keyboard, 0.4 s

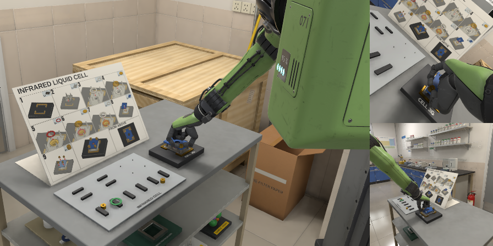R 31 613 1112, 0 100 0, -91 0 41, 0, tips 10 37 107, 26 56 108, 7 44 69, -10 42 62. Base. Camera 658, 3 42 91, 100 -7 0

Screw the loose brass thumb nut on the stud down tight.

> thumb 4 -1 -1 index -3 1 0
